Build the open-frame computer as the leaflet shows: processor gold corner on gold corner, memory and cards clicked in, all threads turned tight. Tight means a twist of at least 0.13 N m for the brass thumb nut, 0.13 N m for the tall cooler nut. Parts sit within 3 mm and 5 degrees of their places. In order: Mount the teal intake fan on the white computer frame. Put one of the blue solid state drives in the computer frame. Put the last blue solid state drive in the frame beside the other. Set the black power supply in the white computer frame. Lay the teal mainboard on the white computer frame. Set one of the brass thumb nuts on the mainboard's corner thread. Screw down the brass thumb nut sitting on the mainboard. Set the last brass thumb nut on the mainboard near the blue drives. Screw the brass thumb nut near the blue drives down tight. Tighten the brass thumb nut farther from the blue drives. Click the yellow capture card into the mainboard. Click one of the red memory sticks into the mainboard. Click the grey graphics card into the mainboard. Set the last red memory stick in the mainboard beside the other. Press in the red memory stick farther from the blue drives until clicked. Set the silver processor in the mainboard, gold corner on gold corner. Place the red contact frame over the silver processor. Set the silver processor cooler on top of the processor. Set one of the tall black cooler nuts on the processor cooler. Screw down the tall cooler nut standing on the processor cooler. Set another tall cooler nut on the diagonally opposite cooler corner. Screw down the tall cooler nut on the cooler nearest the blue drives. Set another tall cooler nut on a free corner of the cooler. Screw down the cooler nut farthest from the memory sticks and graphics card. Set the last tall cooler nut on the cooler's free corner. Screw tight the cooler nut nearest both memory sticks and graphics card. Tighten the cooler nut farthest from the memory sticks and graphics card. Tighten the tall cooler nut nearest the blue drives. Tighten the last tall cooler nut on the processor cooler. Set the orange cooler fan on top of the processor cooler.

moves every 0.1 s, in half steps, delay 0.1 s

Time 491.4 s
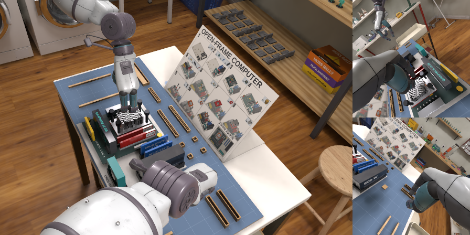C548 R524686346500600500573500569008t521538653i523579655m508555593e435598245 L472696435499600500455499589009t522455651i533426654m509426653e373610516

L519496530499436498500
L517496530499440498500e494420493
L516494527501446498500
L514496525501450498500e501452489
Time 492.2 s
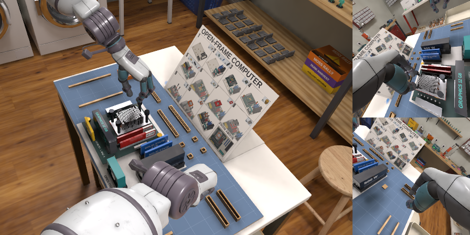C548 R524686346500600500573500569008t521538653i523579655m508555593e435598245 L479694447499600500402499522018t521461653i533423654m509423654e369595517

L514510519501456498500
L509528510501474498500
L504536505502488499500
L501536504e509516495
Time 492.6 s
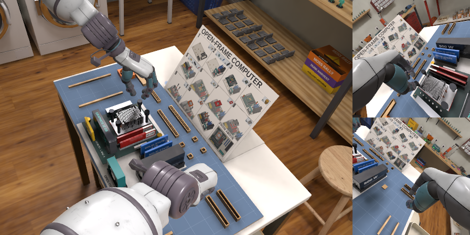C548 R524686346500600500573500568008t521538653i523579655m508555593e435598245 L481698450500600500400500500018t521461653i533423654m509423654e371600517

L501520502
L500510500
hold
L500500500
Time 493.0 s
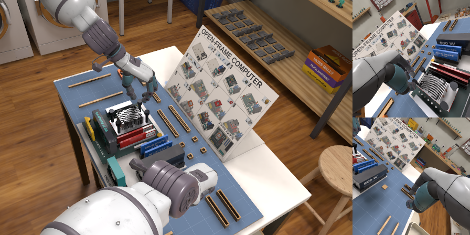C548 R524686346500600500573500569008t521538653i523579655m508555593e435598245 L481701450500600500400500500018t521461653i533423654m509423654e371601516

hold
hold
L500510500
L500520500
L499524498499498502500
